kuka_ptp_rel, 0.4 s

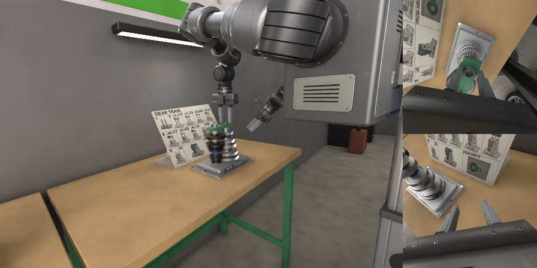R joints 78 56 -99 109 -29 -7 -100, 569 -226 133, 43 56 -71, 80 -60 0, 51. L joints 109 -4 -114 82 -67 22 -76, 531 -7 212, 0 0 -100, -96 -28 0, 34. Torso joints 790. Base. Camera -150 630 358, 79 -57 -22, -60 -80 -6

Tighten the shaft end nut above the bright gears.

R: PTP_REL {A1 0.07, A2 0.00, A3 0.02, A4 0.05, A5 -0.08, A6 -0.01, A7 0.07}
L: PTP_REL {A1 -1.04, A2 0.41, A3 1.96, A4 -0.33, A5 -2.01, A6 -1.24, A7 47.81}
